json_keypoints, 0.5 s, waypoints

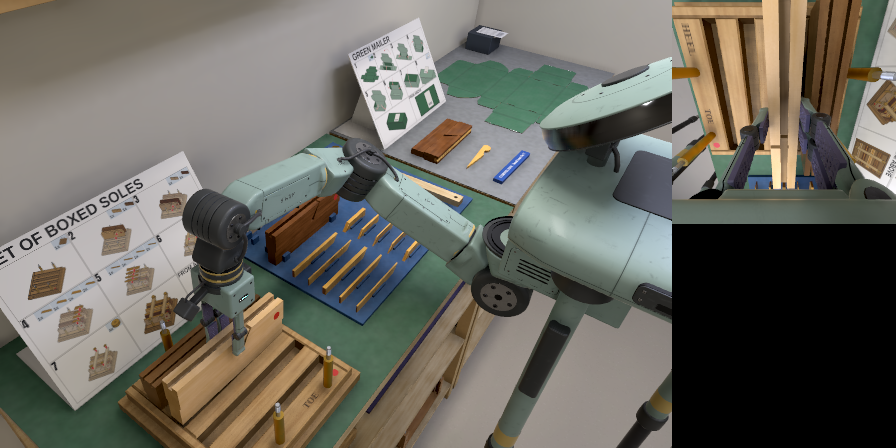R 536 442 137, 0 6 -100, 100 1 0, 34. Base. Camera 92 779 831, 44 -63 -64, -80 -59 3
{"arm": {"points": [535.6, 435.2, 256.9, 508.8, 441.7, 137.1, 562.5, 442.1, 137.1]}, "base": [0.0, 0.0, 0.000]}

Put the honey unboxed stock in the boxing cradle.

{"arm": {"points": [535.3, 436.2, 247.3, 513.9, 442.7, 127.4, 556.8, 443.1, 127.5]}, "base": [-0.6, 0.1, 0.000]}
